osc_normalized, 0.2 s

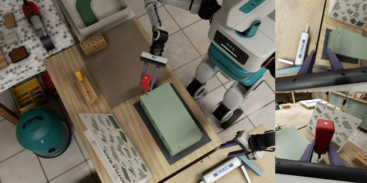R 560 -157 263, 75 40 -53, 48 -88 1, 42. L 499 330 245, 34 -33 -88, 11 -92 38, 44. Base. Camera 944 314 1628, -22 -32 -92, -75 66 -5

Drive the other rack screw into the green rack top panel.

[-0.004, -0.003, -0.009, 0.004, -0.006, 0.003, 0.51, 0.000, 0.000, 0.000, 0.000, 0.000, 0.000, 0.31, 0.000, 0.000, 0.000]
